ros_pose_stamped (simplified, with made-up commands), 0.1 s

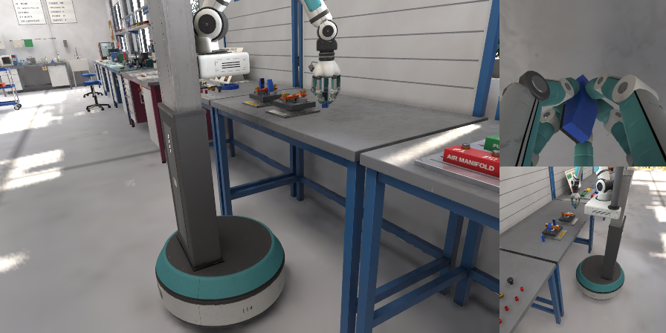R 426 -235 905, 0 -1 -100, 59 -81 1, 17, tips 0 -19 147, 16 -5 147, 8 12 147, -8 13 147, -13 -4 146. Base. Camera -394 -1323 1150, 37 86 -35, 91 -42 -6
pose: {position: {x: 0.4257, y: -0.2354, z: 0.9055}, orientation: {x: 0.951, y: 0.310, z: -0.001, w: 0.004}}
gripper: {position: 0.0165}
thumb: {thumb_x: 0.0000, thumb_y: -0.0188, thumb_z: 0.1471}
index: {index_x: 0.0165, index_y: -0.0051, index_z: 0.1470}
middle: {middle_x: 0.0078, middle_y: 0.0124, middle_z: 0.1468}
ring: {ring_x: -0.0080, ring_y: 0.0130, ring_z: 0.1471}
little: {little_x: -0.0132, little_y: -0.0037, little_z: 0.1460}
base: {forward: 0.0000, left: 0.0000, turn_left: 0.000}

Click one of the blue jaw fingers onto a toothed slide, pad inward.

pose: {position: {x: 0.4248, y: -0.1844, z: 0.9176}, orientation: {x: 0.920, y: 0.392, z: 0.001, w: 0.000}}
gripper: {position: 0.0019}
thumb: {thumb_x: 0.0000, thumb_y: 0.0047, thumb_z: 0.1324}
index: {index_x: -0.0138, index_y: 0.0044, index_z: 0.1246}
middle: {middle_x: -0.0081, middle_y: -0.0126, middle_z: 0.1258}
ring: {ring_x: 0.0089, ring_y: -0.0130, ring_z: 0.1251}
little: {little_x: 0.0136, little_y: 0.0041, little_z: 0.1257}
base: {forward: 0.0001, left: 0.0000, turn_left: 0.000}
